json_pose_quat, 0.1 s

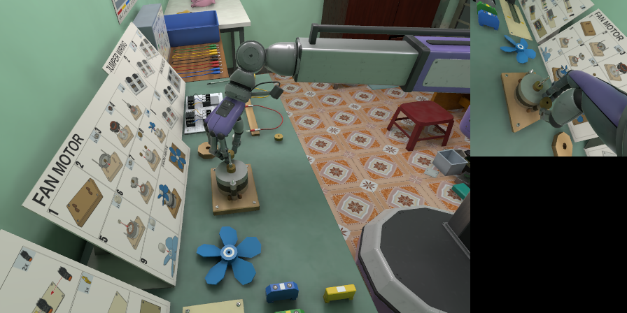R 814 -14 87, -1 0 -100, 75 67 -1, 19, tips 15 30 122, 24 65 123, 6 65 123, -9 31 79, -18 32 70. Base. Camera 816 528 538, -2 -76 -65, -99 9 -7
{"arm": {"position": [0.814, -0.014, 0.087], "rotation": [0.003, -0.409, -0.913, 0.003], "gripper": 0.019, "thumb": [0.015, 0.030, 0.122], "index": [0.024, 0.065, 0.123], "middle": [0.006, 0.065, 0.123], "ring": [-0.009, 0.031, 0.079], "little": [-0.018, 0.032, 0.070]}, "base": [0.000, 0.000, 0.000]}

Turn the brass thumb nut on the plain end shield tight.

{"arm": {"position": [0.814, -0.013, 0.087], "rotation": [0.000, -0.624, -0.781, 0.001], "gripper": 0.003, "thumb": [0.017, 0.044, 0.117], "index": [0.022, 0.056, 0.121], "middle": [0.005, 0.059, 0.121], "ring": [-0.009, 0.030, 0.075], "little": [-0.017, 0.031, 0.066]}}
